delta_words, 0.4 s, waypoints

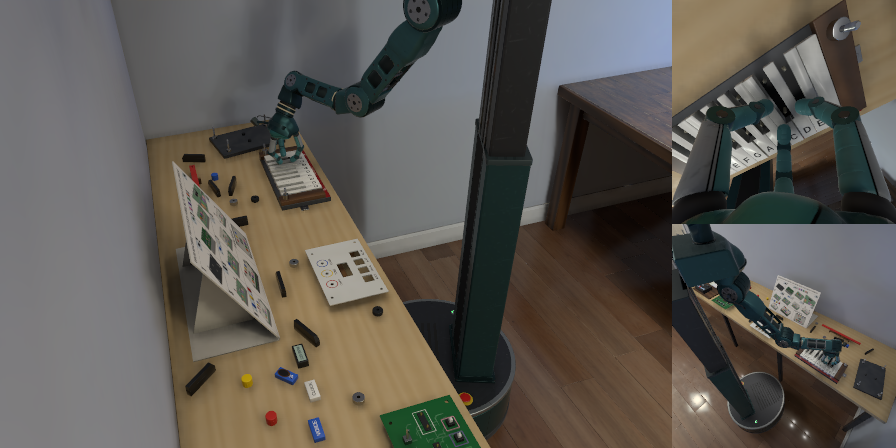R -193 900 1657, -3 99 11, 67 -6 74, 31, tips 0 -23 152, 21 12 152, -20 12 152. Base. Camera 954, -2 58 82, 100 3 0

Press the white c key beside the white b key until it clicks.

R left 1 down 12 tipaway 0 open 1t500500500i501500500m500501500
